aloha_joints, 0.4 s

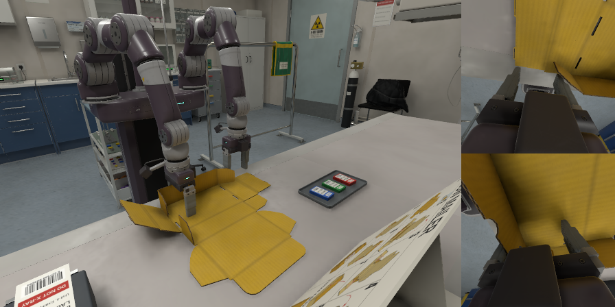R joints -12 55 25 80 1 21 -80, 465 -102 16, -1 0 -100, 100 2 -1, 91. L joints -6 41 34 91 12 14 -4, 420 138 42, -1 -5 -100, 2 -100 5, 70. Torso joints 706. Base. Camera 1037 -339 428, -74 55 -39, 60 80 -3
[-0.107, 0.720, 0.600, 1.580, 0.210, 0.251, -0.073, 0.74, -0.209, 0.954, 0.435, 1.400, 0.009, 0.362, -1.388, 0.96, 0.706, 0.000, 0.000, 0.000]

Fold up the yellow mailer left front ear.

[-0.180, 0.840, 0.494, 1.428, 0.138, 0.382, 0.076, 0.74, -0.209, 1.002, 0.429, 1.364, 0.019, 0.381, -1.398, 0.96, 0.705, 0.000, 0.000, 0.000]
